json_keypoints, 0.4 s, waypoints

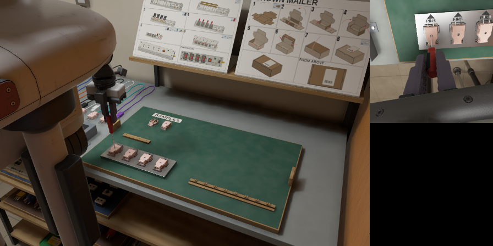R 561 119 964, 0 -1 -100, 17 -99 1, 15. Base. Camera -130 -481 1505, 76 37 -54, 43 -90 0
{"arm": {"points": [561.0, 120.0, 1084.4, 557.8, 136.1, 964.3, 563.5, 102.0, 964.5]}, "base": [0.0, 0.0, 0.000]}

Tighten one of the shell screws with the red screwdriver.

{"arm": {"points": [560.9, 120.4, 1089.8, 560.2, 132.7, 969.8, 562.2, 107.8, 969.8]}, "base": [-0.5, 0.4, 0.000]}
